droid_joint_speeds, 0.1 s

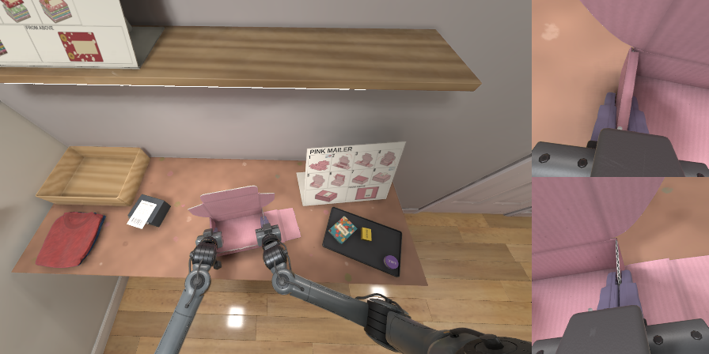R joints -1 13 -55 88 47 -32 18, 462 -75 51, 82 -2 -57, -4 -100 -2, 6. L joints -4 16 -31 95 12 -52 21, 477 152 31, 58 -2 -81, -6 -100 -1, 14. Torso joints 741. Base. Camera 224 -18 877, 47 -13 -87, -27 -96 0

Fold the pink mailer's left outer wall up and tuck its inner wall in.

[0.00, 0.00, 0.00, 0.00, 0.00, 0.00, 0.00, 1.00, 0.01, 0.05, -0.17, -0.09, 0.28, 0.22, -0.05, 0.87, 0.000, 0.000, 0.000, 0.00]
